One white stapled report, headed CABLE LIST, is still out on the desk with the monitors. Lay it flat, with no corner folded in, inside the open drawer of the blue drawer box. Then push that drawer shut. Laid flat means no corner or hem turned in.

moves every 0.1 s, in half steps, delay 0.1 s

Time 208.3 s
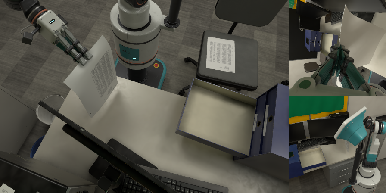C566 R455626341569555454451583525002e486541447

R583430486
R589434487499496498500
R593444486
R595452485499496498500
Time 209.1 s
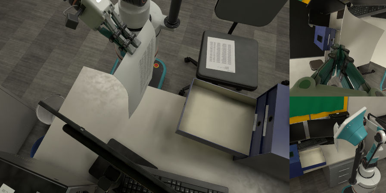C566 R496602335573554458450584523002e498543469

R604476484498496497500
R604478484497496495500
R604482482497496495500
R603488480
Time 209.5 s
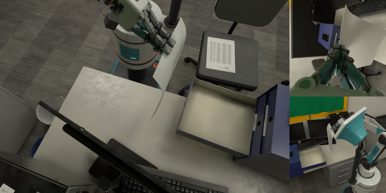C566 R519597331575553460451585520002e495543473

R603494480497498495500
R602500478496498493500
R604506477496498493500
R603510476497498495500
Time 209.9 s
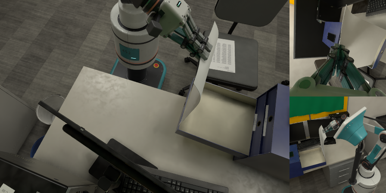C566 R543596326577550460453587518002e490543470

R602512474497498495500
R601518472
R596526468
R591536469
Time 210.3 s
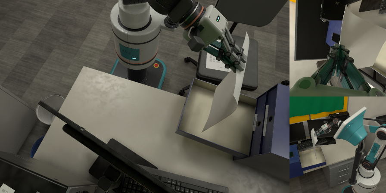C566 R566599320579547461456588516002e489541459

R581550471
R561560476
R498556501
R434546527
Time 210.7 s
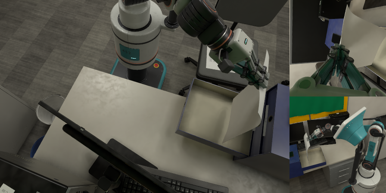C566 R584611313579547460456588516002e494541444

R402540540
R406542538501500502500
R413550534503500505500
R416560532503500508500
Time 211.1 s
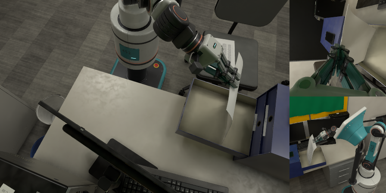C566 R567621320579546460457589516002e491541449

R427572530504500510500
R439584524504500510500
R457592515
R471596511
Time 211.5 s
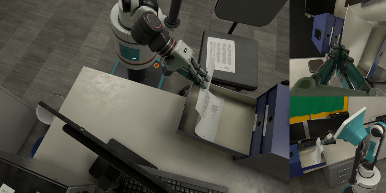C566 R551637326577551461452586518002e491541448

R484596508
R492592505502498503500
R503584501503498508500
R514572496505500511500
